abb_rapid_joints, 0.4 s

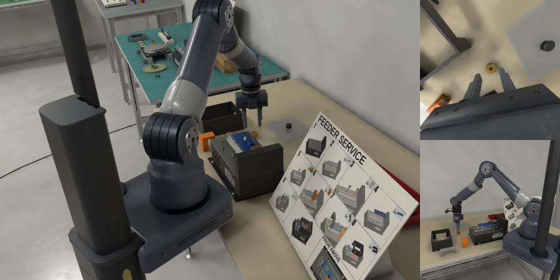R joints -24 58 69 0 53 -27, 558 222 903, -1 0 -100, 77 -64 0, 41. Torso joints 582. Base. Camera -449 -792 1629, 54 69 -48, 75 -66 -10
MoveAbsJ [-23.9,58.3,68.6,0.3,53.2,-26.8], vmax, fine, tool0;
g_MoveTo 40.8;
Set_torso [581.6];
Set_base [0.0,0.0,0.0];

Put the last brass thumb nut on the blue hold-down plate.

MoveAbsJ [-23.7,59.1,68.8,0.4,52.1,-30.2], vmax, fine, tool0;
Set_base [0.0,0.1,0.0];
